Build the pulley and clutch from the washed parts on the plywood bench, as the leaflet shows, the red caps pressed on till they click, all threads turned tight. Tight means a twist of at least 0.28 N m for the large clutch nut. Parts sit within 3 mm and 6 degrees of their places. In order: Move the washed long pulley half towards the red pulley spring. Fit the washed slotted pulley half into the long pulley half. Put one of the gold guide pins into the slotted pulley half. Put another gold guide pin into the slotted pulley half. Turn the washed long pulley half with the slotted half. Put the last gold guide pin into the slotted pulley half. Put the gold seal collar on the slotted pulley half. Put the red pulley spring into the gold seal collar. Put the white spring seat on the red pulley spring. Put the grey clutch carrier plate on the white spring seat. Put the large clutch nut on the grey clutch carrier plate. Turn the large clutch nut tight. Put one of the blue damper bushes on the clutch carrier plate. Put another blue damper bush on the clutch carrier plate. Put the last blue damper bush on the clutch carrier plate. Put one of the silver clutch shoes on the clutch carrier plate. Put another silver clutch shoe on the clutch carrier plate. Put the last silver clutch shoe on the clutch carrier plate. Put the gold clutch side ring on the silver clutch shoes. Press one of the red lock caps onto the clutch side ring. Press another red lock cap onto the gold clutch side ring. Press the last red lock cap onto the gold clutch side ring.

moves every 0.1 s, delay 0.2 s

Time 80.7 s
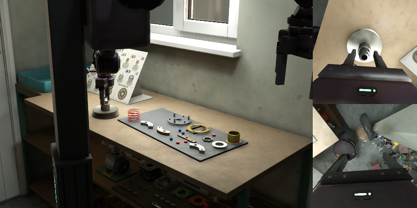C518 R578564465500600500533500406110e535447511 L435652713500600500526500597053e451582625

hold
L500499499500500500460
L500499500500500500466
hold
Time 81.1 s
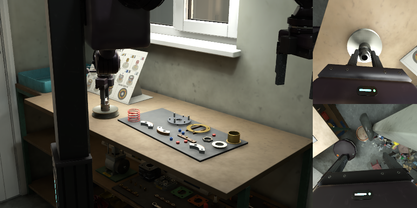C518 R578564465500600500533500406110e535447511 L435652713500600500526500597034e451582625

L500498500
L500493500
L500487500
L499486500501497500500
L499488500501494500500
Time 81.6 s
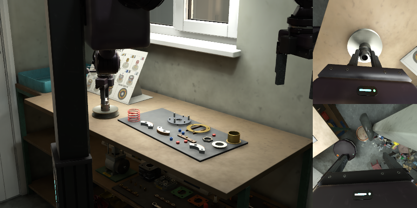C518 R578564465500600500533500406110e535447511 L436652713500600500526501597034e451582625

L499492498500490499500
L499493499501487500500
L499495499501484500500
L500495499500483500500
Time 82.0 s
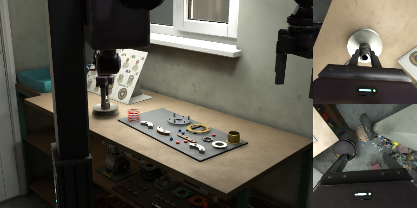C518 R578564465500600500533500406110e535447511 L435649713500600500514500599034e452582624

L500495499500483500500
L500494499500483500500
L500495499500482499500
L500495499501482500500
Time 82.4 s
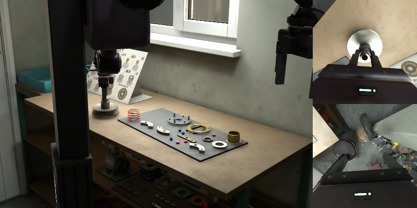C518 R578564465500600500533500406110e535447511 L435649713500600500488500599034e452582625

L499495498501483500500
L499494498500483500500
L499494499500483500500
L499495499500483500500
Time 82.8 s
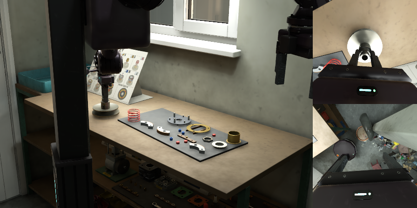C518 R578564465500600500533500406110e535447511 L435649713500600500462500592034e454582625

L500495499500483500500
L500495499501483500500
L500495499501482500500
L500495498500482499500
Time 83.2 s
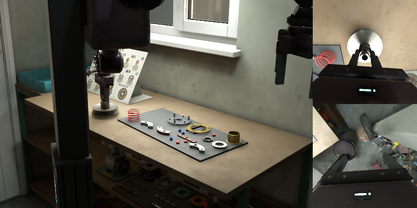C518 R578564465500600500533500406110e535447511 L435649713500600500439500579034e454582626

L499494499500483500500
L499495499500483500500
L499495498501483500500
L500495498501483500500
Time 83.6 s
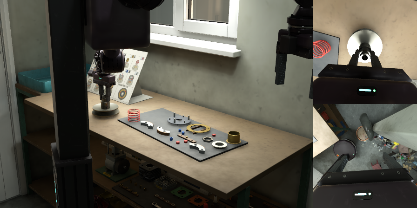C518 R578564465500600500533500406110e535447511 L435649713500600500419500559034e456581628

L500495499500483500500e499500501
L500495499500482499500
L499495498500482500500
L499494499500483500500
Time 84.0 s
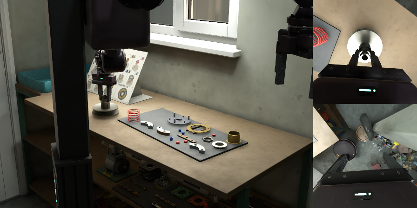C518 R578564465500600500533500406110e535447511 L436649713500600500407500536034e457581629

L499494499500483500500
L499495499501483500500
L500496498501483500500
L500495498500483500500
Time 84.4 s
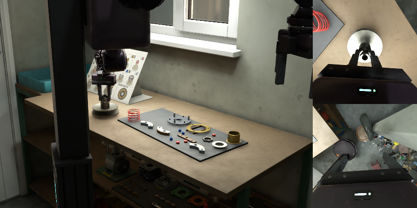C518 R578564465500600500533500406110e535447511 L435649713500600500400500509034e458581630

L499494499500484500500
L499494499500486500500
L500495499500489500500
L500496499501492500500
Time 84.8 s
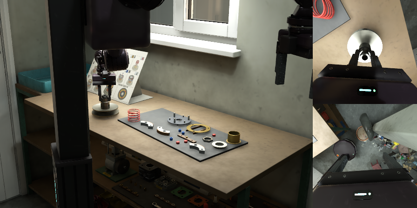C518 R578564465500600500533500406110e535447511 L435649713500600500401500484034e459580633

L499499499
L499503498500499500500
L500503498
L500501499500500500512
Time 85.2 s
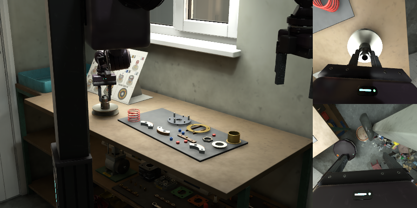C518 R578564465500600500533500406110e535447511 L435651713500600500403500474034e461579634

L500499499
hold
hold
hold
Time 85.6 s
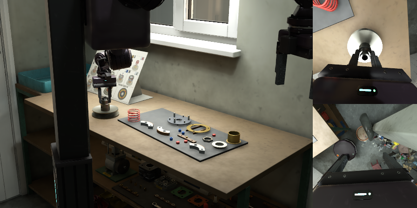C518 R578564465500600500533500406110e535447511 L435652713500600500404500474034e461579634

hold
hold
hold
L498486499
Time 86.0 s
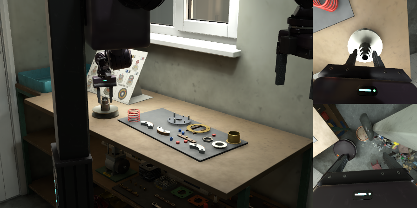C518 R578564465500600500533500406110e535447511 L436652713500600500403500474046e461579634

L498472499
L499466499
L500469499
L500481499
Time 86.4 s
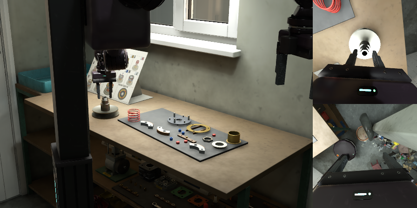C518 R578564465500600500533500406110e535447511 L435642713499600500403500474046e455580632

hold
hold
hold
hold
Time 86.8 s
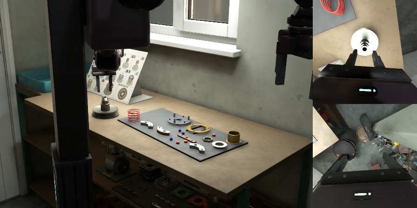C518 R578564465500600500533500406110e535447511 L435638713500600500403500474046e451580632

L498499499500502500500
L497497500501506501500
L497496502501512502500
L497495504501519504500
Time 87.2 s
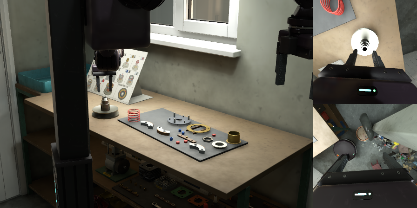C518 R578564465500600500533500406110e535447511 L435637713499600501402499478046e451580632

L496494505501525505500
L496493505500530507500
L497492506499536508500
L498492506498541509500
